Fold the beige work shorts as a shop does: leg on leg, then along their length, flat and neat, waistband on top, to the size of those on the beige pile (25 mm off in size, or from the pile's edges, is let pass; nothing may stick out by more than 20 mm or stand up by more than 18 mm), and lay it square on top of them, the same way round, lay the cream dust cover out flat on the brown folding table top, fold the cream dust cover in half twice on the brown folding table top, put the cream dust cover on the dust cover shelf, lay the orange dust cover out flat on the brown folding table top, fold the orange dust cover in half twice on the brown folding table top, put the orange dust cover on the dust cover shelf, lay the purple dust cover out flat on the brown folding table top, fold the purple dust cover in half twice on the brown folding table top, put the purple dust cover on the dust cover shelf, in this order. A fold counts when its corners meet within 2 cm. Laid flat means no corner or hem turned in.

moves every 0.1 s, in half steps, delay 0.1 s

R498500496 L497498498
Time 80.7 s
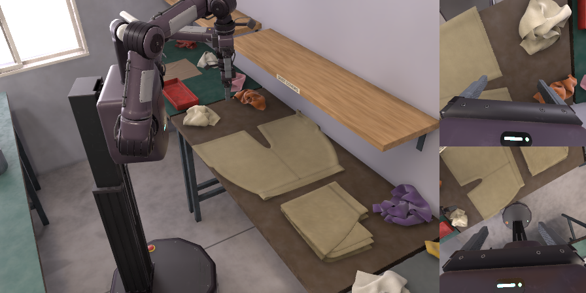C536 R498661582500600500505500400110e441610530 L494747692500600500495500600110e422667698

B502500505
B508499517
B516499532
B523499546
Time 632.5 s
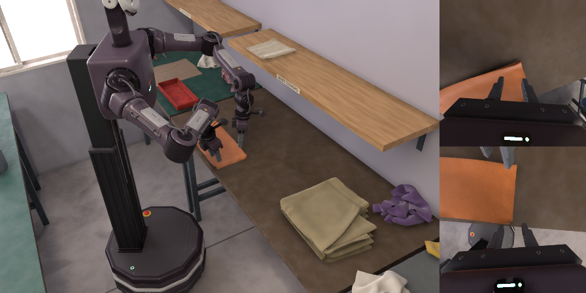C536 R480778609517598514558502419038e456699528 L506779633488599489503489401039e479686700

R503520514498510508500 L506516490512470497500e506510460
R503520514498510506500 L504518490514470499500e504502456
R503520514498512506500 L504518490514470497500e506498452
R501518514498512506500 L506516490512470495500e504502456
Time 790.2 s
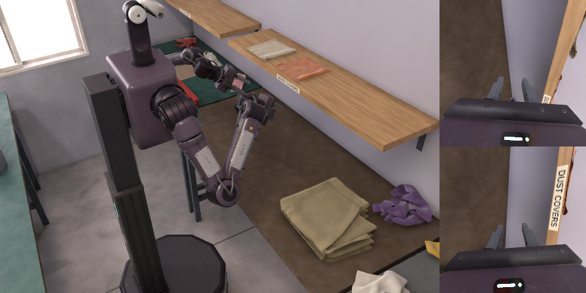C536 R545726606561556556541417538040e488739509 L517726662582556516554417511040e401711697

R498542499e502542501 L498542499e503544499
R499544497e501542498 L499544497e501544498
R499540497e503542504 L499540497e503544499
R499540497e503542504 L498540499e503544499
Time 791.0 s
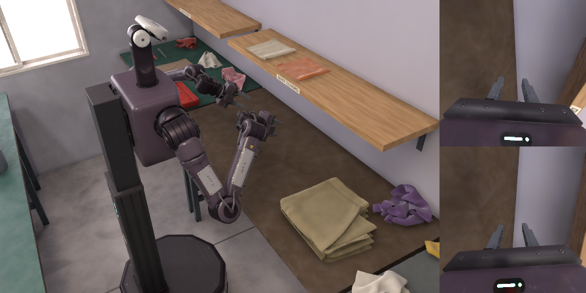C536 R545743606561556557541417538040e488756510 L517744662582556516554417511040e401728697

R498512499e504516509 L499510497e505516498
Le503504499
L496500498
R497498496
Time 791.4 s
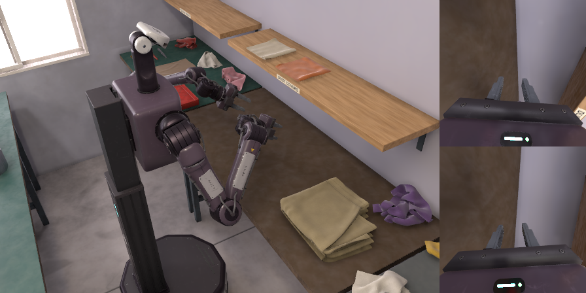C536 R545747607561556556541417538040e489761512 L517746662582555516554417511040e402732697

hold
hold
B500499500
B500493500
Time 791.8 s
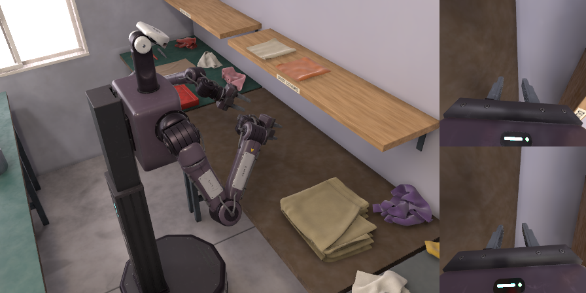C536 R545747606561556556541417538040e489761512 L517747662582556516554417511040e402732697

B500484500
R501500494500500500500 B500474500
B500465500
B500457500
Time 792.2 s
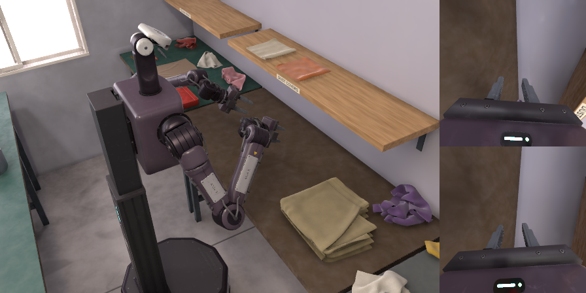C536 R549747599561556556541417538040e492761507 L520747655582555516554417511040e405732691

B500450500
B500444500
B500440500
B500437500
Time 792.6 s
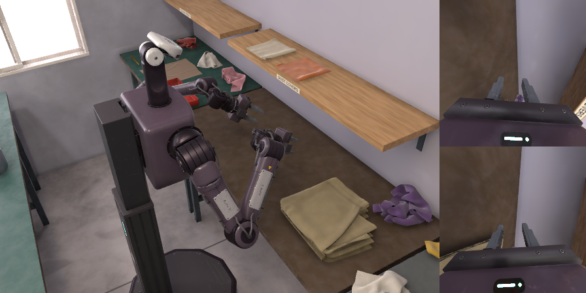C536 R561747575561556556541417538040e505761481 L533747631582556516554417511040e418732666

B500434500
B500434500
B500435500
B500437500
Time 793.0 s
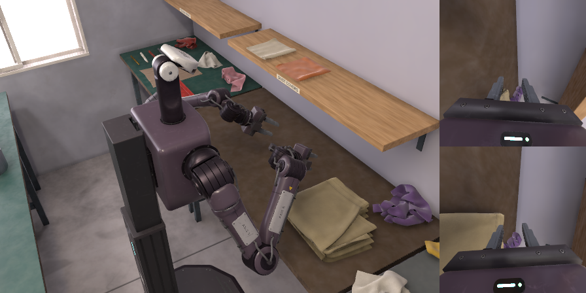C536 R575747549561556556541417538040e518761455 L546747605582556516555417511040e431732640

B501440500
B501445500
B500451500
B500458500
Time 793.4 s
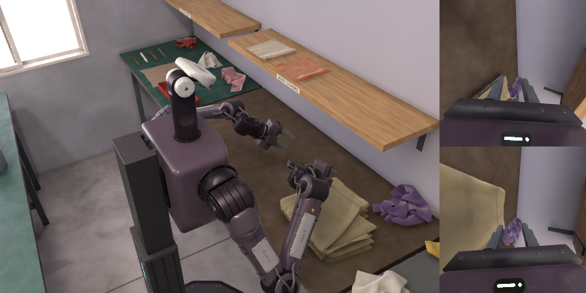C536 R586747527561556556541417538040e530761433 L558747582581556516555417511040e443732617

B500466500
B500475500
B500484500
hold
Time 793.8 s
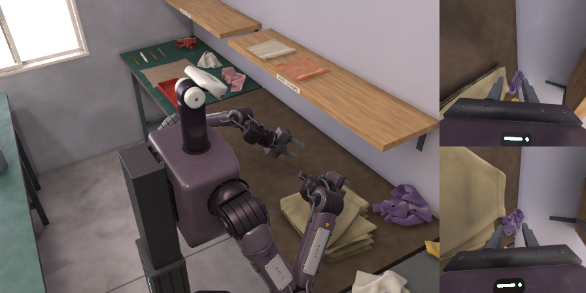C536 R592747516561556556541417538040e535761423 L563747572582556516555417510040e448732607

hold
hold
hold
R500498496
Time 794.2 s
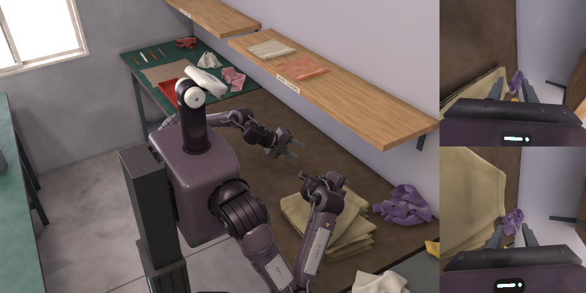C536 R591747517561556556541417538040e535761423 L563747573582556516554417511040e448732607

hold
hold
hold
hold
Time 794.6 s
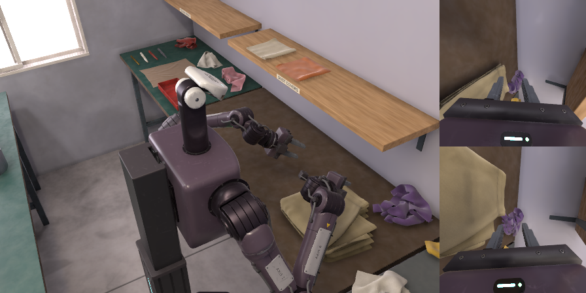C536 R592747516561556556541417538040e535761423 L563747572582556516555417511040e448732607

E494505
E476518
E457531
E452535
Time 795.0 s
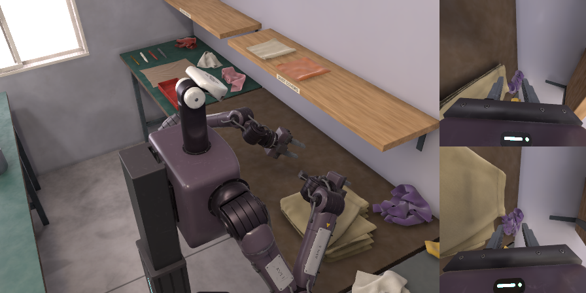C536 R592747516561556556541417538040e535761423 L563747572582556516554417511040e448732607

E466525
hold
hold
hold
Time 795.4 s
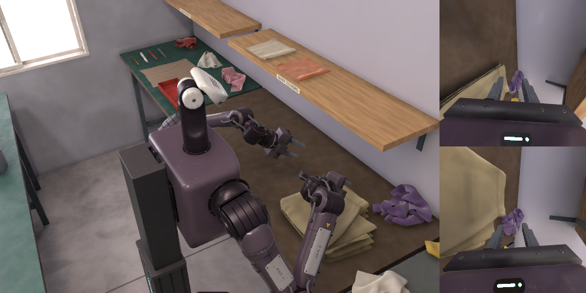C536 R592747516561556556541417538040e535761423 L563747572582556516554417511040e448732607

hold
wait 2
R505500497496494499500
R511504497491488495500
R517506499486484492500
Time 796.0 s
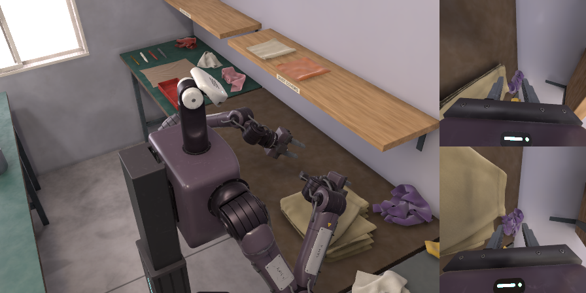C536 R593747516559557557538418543040e537760423 L563747572582556516554417511040e448732607

R523508500482478491500e541474487
R525510501482476491500e551460475
R523510500482476491500e548456470
R523510498482474491500e541458474
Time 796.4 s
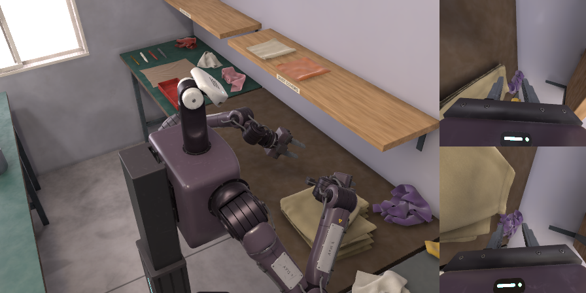C536 R598750517553561558523423559040e546753418 L563747572582556516555417511040e448732607

R523510498482474491500e530468488
R525510501482476491500e525476499
R524512503482474491500e528472496
R522512502482474489500e530466490
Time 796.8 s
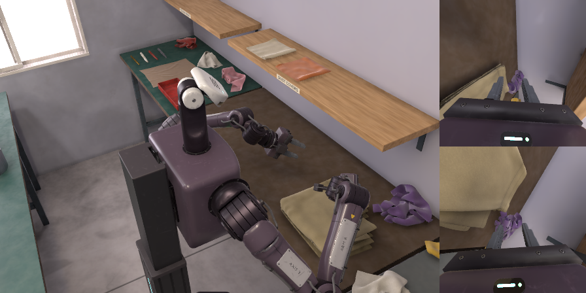C536 R604753517546566559505432573040e553746415 L563747572582556516555417511040e448732607

R522512502484474489500e524472496
R522512504484474489500
R522514504485474487500
R521514506485476485500
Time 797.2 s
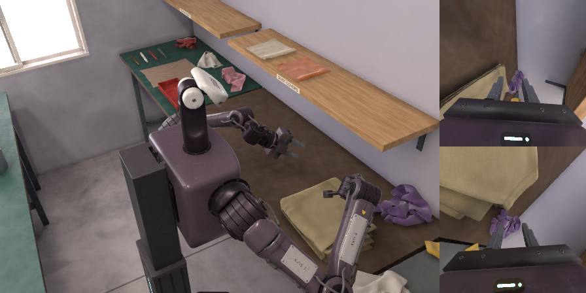C536 R610756518540570559483442580040e557741415 L563747572582556516554417511040e448732607

R521514508485476485500
R521514508487474488500
R521514508487472488500
R519516507487474486500
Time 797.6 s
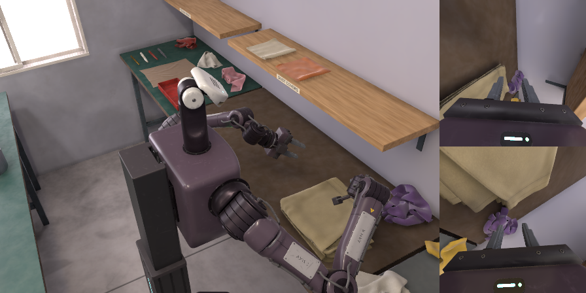C536 R615760520535573559462454580040e560739418 L563747572582556516555417511040e448732607

R517514507487474486500
R516514509487472488500
R517514507487474488500
R515514506487474488500
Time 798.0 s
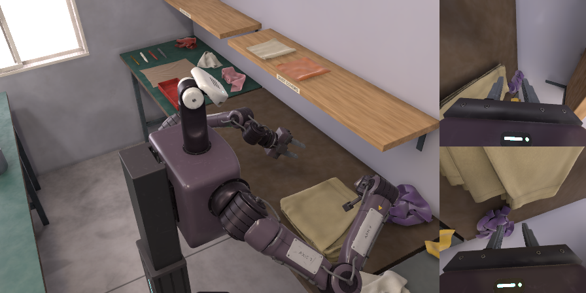C536 R619763522530575558442466574040e563736421 L563747572582556516555417511040e448732607

R517512507487472488500
R517512507489472489500
R515514506489474489500
R514514508487474488500
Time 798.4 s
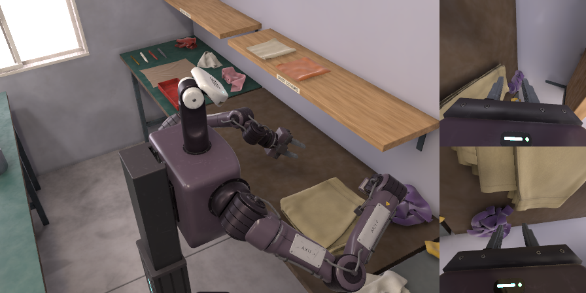C536 R623767524525579557425479562040e567733425 L563747572582556516555417511040e448732607

R514514508487472488500
R515514506489472489500
R513514506488474490500
R513516506486474490500
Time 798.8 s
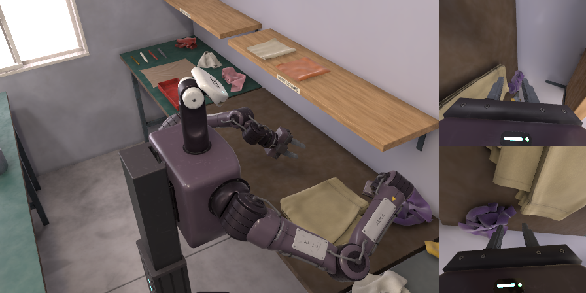C536 R626770526520582554413490548040e569730429 L563747572582556516555417511040e448732607

R513514506489474489500
R509510505492480492500
R504506501495488496500
R500502500497494497500
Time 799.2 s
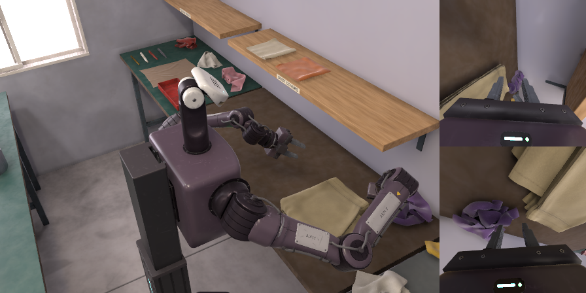C536 R629773527516585551405499532040e572726435 L563747572582556516555417511040e448732607

hold
R499498498500500500500
hold
hold
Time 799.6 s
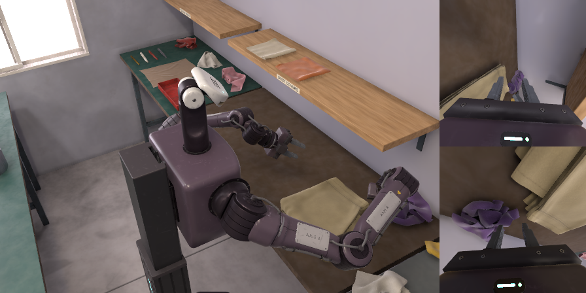C536 R629773527517585550405500531040e572726435 L563747572582556516554417511040e448732607

hold
L498502499
Re502508509 L498508499e504512499
R498496499e504514509 L499514498e506522500
R498496499e504514507 L499520498e506526500
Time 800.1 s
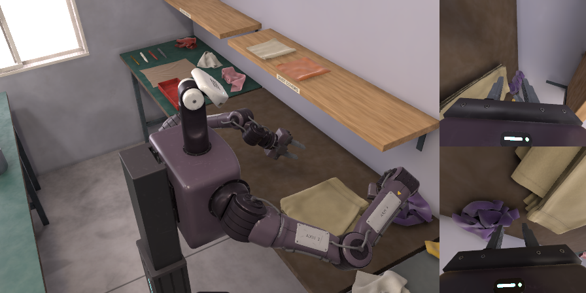C536 R629773527517585550405500531040e572727436 L563749572582556516555417511040e448734607

Re506514508 L498524499e502528499
Re506518508 L498530499e502534499
Re508520508 L498534499e504538499
Re507520510 L498536499e504542499
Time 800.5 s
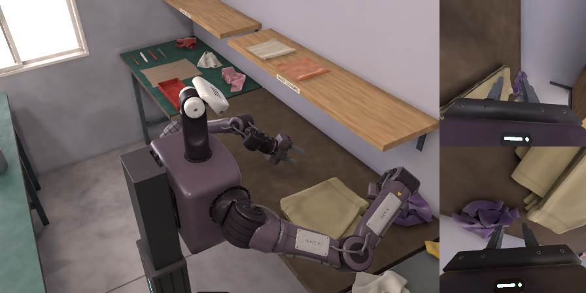C536 R629773527517585550405500531040e573732436 L563756572582556516555417511040e448741607

Re507520510 L498538499e502542499
Re507520510 L499538498e502542499
Re507520510 L498538499e502542499
Re507518512 L498536499e504540499
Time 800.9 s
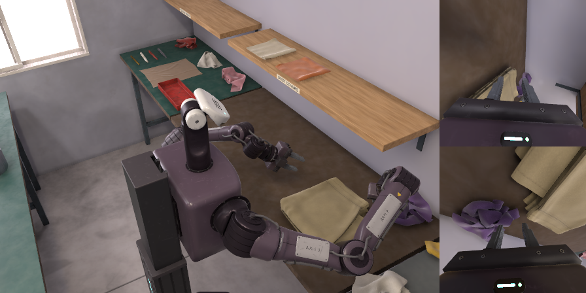C536 R629773527517585550405500531040e575737437 L563765572582556516554417511040e448750607

R498498499e507518512 L498534499e504538499
Re506512508 L499530498e504534499
Re507504504 L499524498e504528499
Re506500502 L498518499e502522499
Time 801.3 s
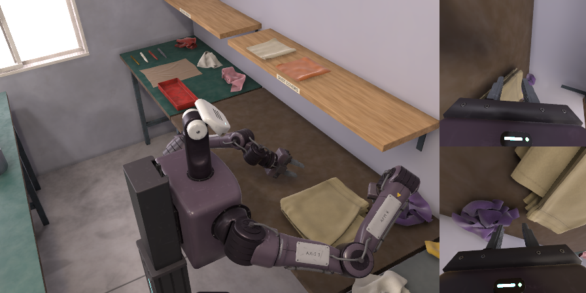C536 R629773527517585550405500531040e576739438 L563772572582556516554417511040e448757607

R499500498e504500501 L498514499e502518499
L498508499e502512499
hold
hold
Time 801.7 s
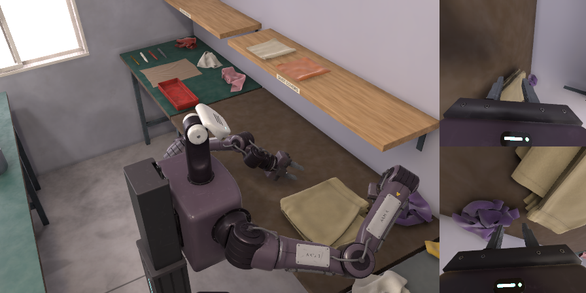C536 R629773527517585550405500531040e577740438 L563774572582556516555417511040e448759607

R497502503500494500500
R496506505502486499500e505488505
R498508508502478499500
R499506510502472499496e503478511
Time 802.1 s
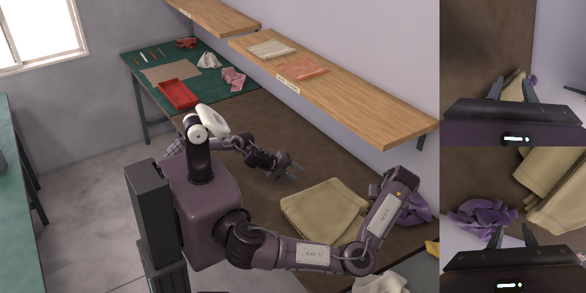C536 R629774528513585552403500524040e577739438 L563774572582556516554417511040e448759607

R498508514502468499500e505468518
R499508512503468497500e506468523
R499508512503470497506e504470528
R498508514502470499490e503466542
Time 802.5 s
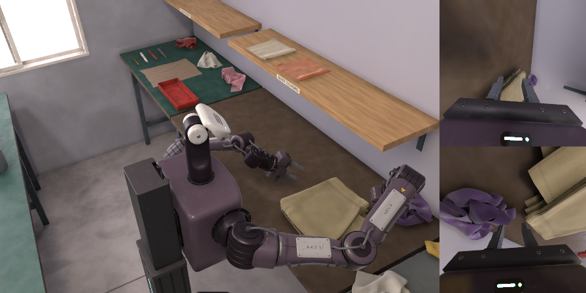C536 R629777532500583555400502497036e578731442 L563774572582556516554417511040e448759607

R499510512502468499494e500464552
R497510512502468499500e495460561
R497510512502470499500e488460578
R497508512502472499500e479460602
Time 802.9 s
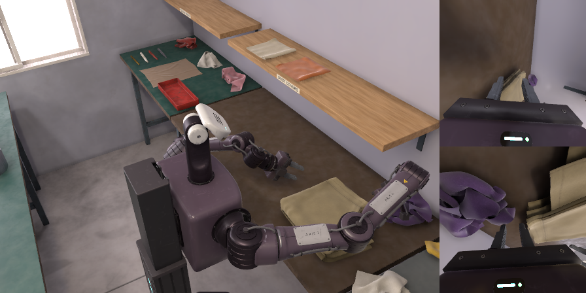C536 R630779535487582555404502473028e577723455 L563774572582556516554417511040e448759607

R495506509502480499500e474472590
R498496506501488496500e478484564
R497498497501494498500
R495498495
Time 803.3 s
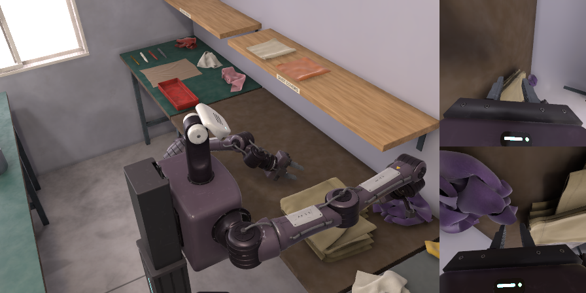C536 R630780537482582554407504462030e573718468 L563774573582556516555417511040e448760607

R493500494500500500500 L499498496
hold
hold
hold
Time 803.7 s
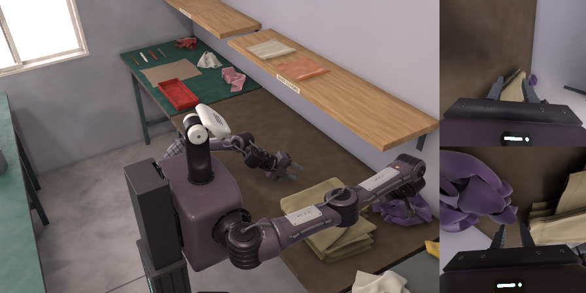C536 R630780536481582554407504462030e574718468 L563774572582556516554417511040e448760607

R495500496
R495502496
R492506498
R492512500e504508495
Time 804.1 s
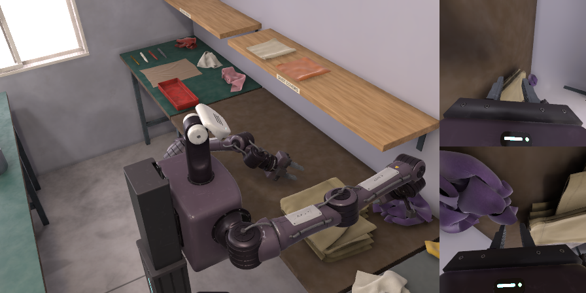C536 R630780537481582554407504462030e574719468 L563774572582556516554417511040e448760607

R492518500e505510489
R491520502e504512493
R491520504e501512496
R491520504e501512498
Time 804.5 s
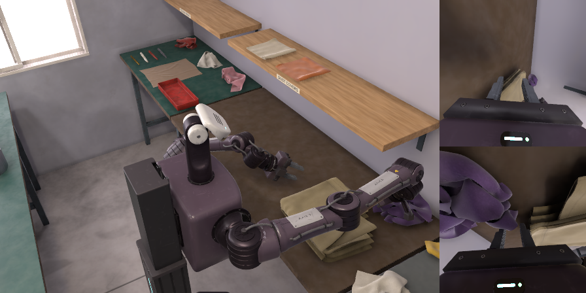C536 R629785538481582554407504462030e575721466 L563774572582556516555417511040e448760607

R491522502e501512498
R491522504e500512500
R492520506e498510506
R492516506500500500503e498506508
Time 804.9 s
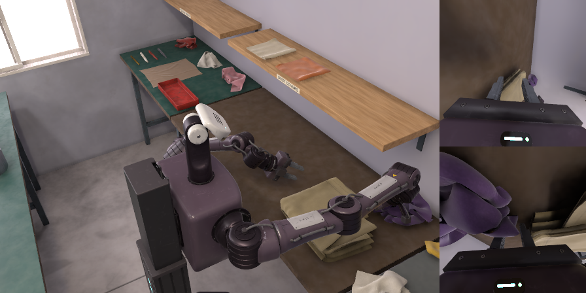C536 R629790539481582554407504462030e575723464 L563774572582556516555417511040e448760607

R493510504e498504506
R494506500
R495502496500500500495
hold
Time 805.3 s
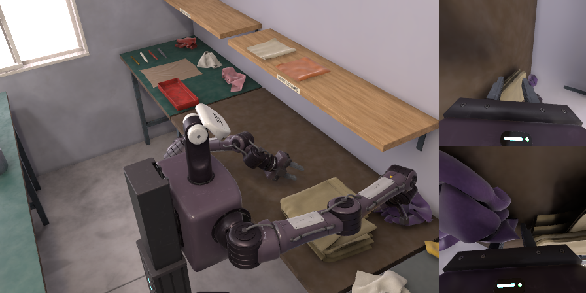C536 R628792540481582554407504462033e575723464 L563774572582556516555417511040e448760607

hold
R494498498500500500487
hold
R497498497
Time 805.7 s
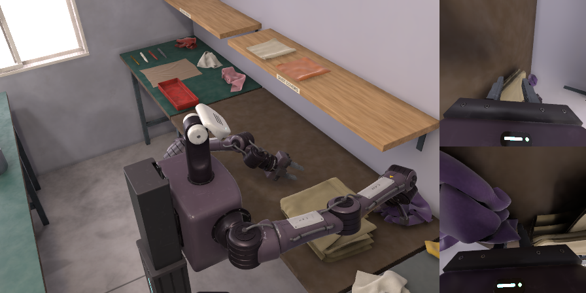C536 R628792540481582554408503462020e575723465 L563774572582556516554417511040e448760607

R497498497501500498490
R495498496501500498490
hold
hold
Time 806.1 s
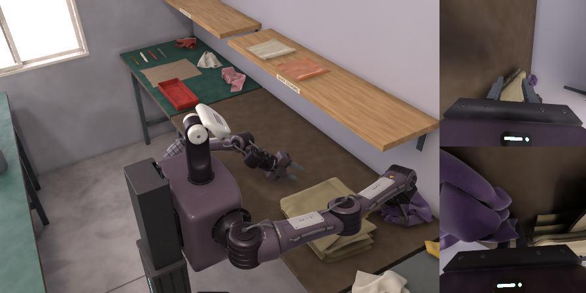C536 R628792540482582554408504462010e575723464 L563774572582556516554417511040e448760607

R495500496500500500496
hold
R495498496500500500505
R495498496500500500495
hold
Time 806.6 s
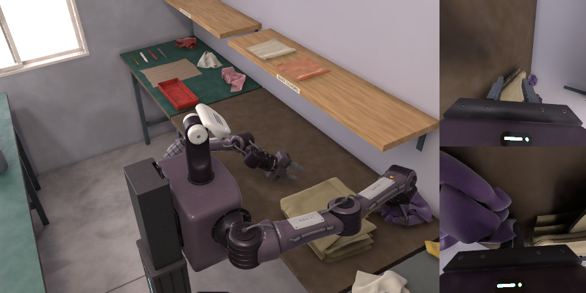C536 R628792540481582554408504462002e575723464 L563774572582556516555417511040e448760607

hold
hold
hold
hold
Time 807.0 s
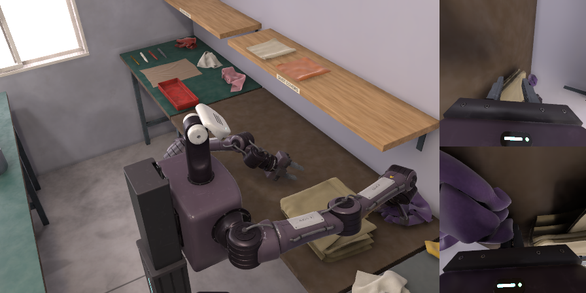C536 R628792540481582554408504462002e575723464 L563774572582556516554417511040e448760607

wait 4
R496496499502502501500
R495490503
R492484508504504499500e506496479
R490478514507508498500
R492474514507510498500
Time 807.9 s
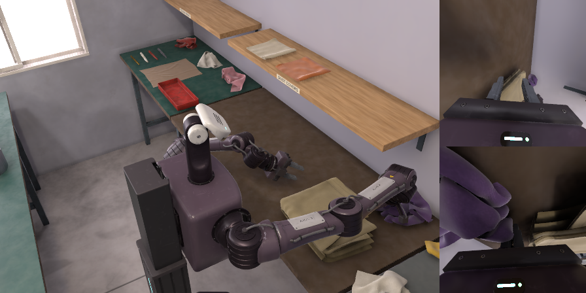C536 R628790542483581556407505465002e577723458 L563774572582555516554417511040e448759607

R493474519509512498500
R493474523509514498500
R495476524509514498500
R495476524511516497500
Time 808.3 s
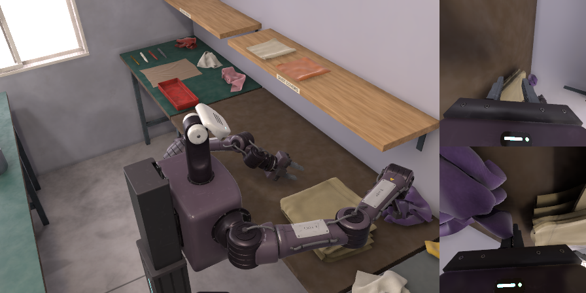C536 R627784547490578562404508474002e578724452 L563774572582556516555417511040e448759607

R497478524511518497500
R498480522511518499500
R498486516509512498500
R498492508505508497500
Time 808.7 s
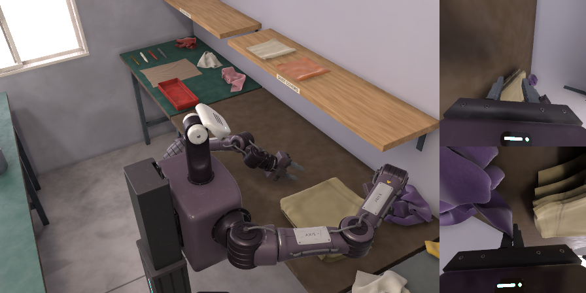C536 R626780552499573569401511487002e578728446 L563774572582556516554417511040e448759607

hold
R498498499
hold
hold
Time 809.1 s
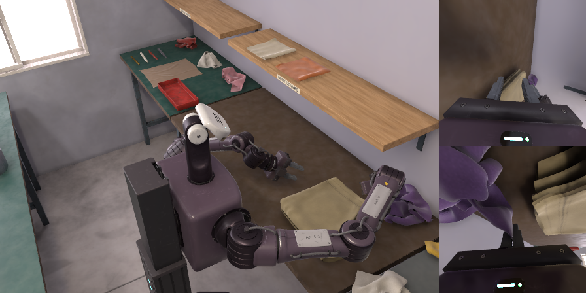C536 R627779553502572570401512490002e578728446 L563774572582556516555417511040e448759607

R499496504502504501500 L496494507503504503500
R499494510504506499500 L491488516509510505500
R501492519507510498500 L489484526514516508500
R503490526509514496500 L486482534518520511500
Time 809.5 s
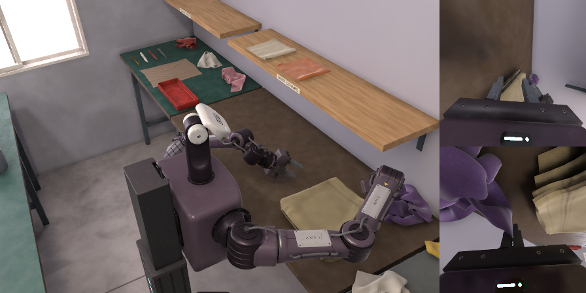C536 R627779556505570571401513495002e578730446 L562772576580558514558419501040e447756609

R503490526509514496500 L488478536520522512500
R501490525509514496500 L488480536520524510500
R499488525509516496500 L488478536520524510500
R497490524509516496500 L488480536520524510500
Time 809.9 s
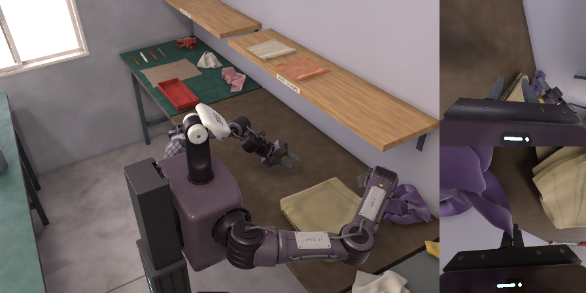C536 R628777562515565575401515507002e578733446 L559768584578563509563425478040e443748611

R496490522509516496500 L490480537521524508500
R494490521507514496500 L490480537519524507500
R494492521507514498500 L488480534519524505500
R494492521507514498500 L488480534519526505500
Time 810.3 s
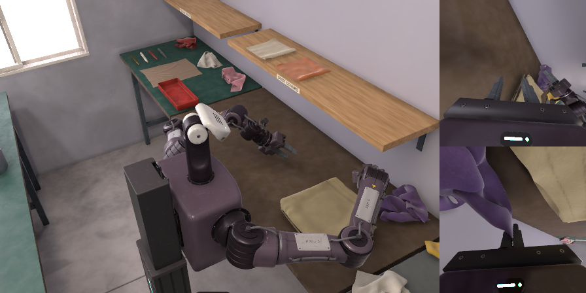C536 R627775568525560576403517519002e577735446 L557764593575566504560434456040e438742613

R494490521507514498500 L491480533519526505500
R494492521507514498500 L491482531517526505500
R491494518505514497500 L492484529517526505500
R491494516505512497500 L492482529518524503500
